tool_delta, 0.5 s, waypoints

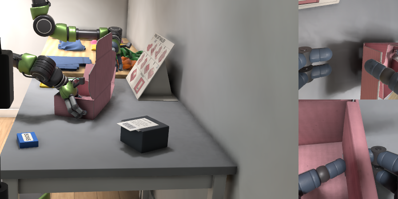R -208 490 1414, 62 75 -23, -24 -10 -97, 6, tips 0 -11 127, 12 13 130, -12 12 129. L -123 379 1786, 20 76 -62, -20 -59 -78, 40, tips 0 29 129, 12 -28 131, -12 -28 131. Base. Camera 1284, 2 28 96, 100 -7 0

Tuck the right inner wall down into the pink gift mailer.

R496499504501502500497t500500500i500496498m500499499 L480459553489500496500t500500500i500500500m500500500 B500500500
